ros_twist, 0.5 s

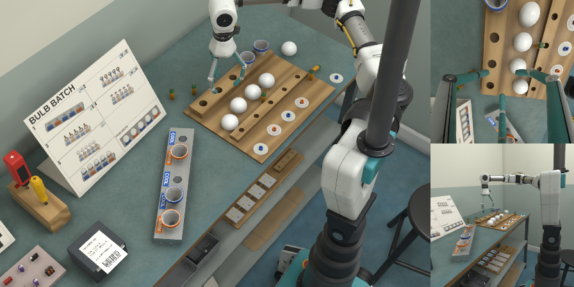R 575 -199 116, -1 1 -100, -88 47 1, 70, tips 0 -42 200, 36 21 199, -36 21 200. Base. Camera -160 900 1488, 35 -50 -79, -82 -57 0

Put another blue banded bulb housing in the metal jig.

twist: {linear: {x: 0.025, y: -0.237, z: 0.005}, angular: {x: 0.01, y: -0.01, z: -0.24}}
gripper: {position: 0.071}
thumb: {thumb_x: 0.000, thumb_y: 0.000, thumb_z: 0.000}
index: {index_x: 0.000, index_y: 0.000, index_z: 0.000}
middle: {middle_x: 0.000, middle_y: 0.000, middle_z: 0.000}
cmd_vel: {linear: {x: 0.000, y: 0.000}, angular: {z: 0.000}}
